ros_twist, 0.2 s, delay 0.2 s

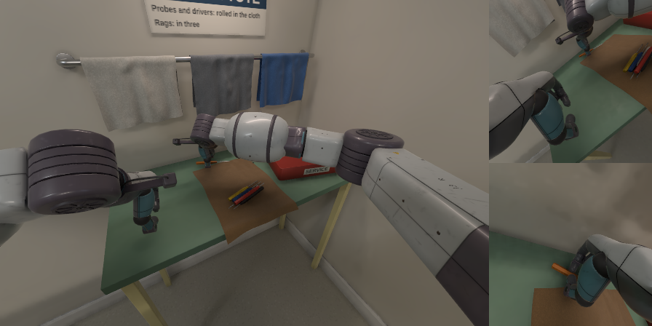R 955 -73 2, 10 -2 -99, 97 -20 10, 0, tips 24 43 133, 28 69 136, 9 54 85. L 617 97 86, 1 0 -100, -100 -2 -1, 10, tips 24 -36 134, 26 -80 136, 9 -54 92. Base. Head -17 33. Camera 266 -26 438, 80 -25 -54, -29 -96 0

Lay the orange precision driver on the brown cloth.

right_twist: {linear: {x: 0.000, y: 0.000, z: 0.012}, angular: {x: 0.00, y: 0.00, z: 0.00}}
right_gripper: {position: 0.000}
right_thumb: {thumb_x: 0.000, thumb_y: 0.000, thumb_z: 0.000}
right_index: {index_x: 0.000, index_y: 0.000, index_z: 0.000}
right_middle: {middle_x: 0.000, middle_y: 0.006, middle_z: -0.008}
left_twist: {linear: {x: 0.000, y: 0.000, z: 0.000}, angular: {x: 0.00, y: 0.00, z: 0.00}}
left_gripper: {position: 0.010}
left_thumb: {thumb_x: 0.000, thumb_y: 0.000, thumb_z: 0.000}
left_index: {index_x: 0.000, index_y: 0.000, index_z: 0.000}
left_middle: {middle_x: 0.000, middle_y: 0.000, middle_z: 0.000}
cmd_vel: {linear: {x: 0.000, y: 0.000}, angular: {z: 0.00}}
head: {pan: 0.00, tilt: 0.00}
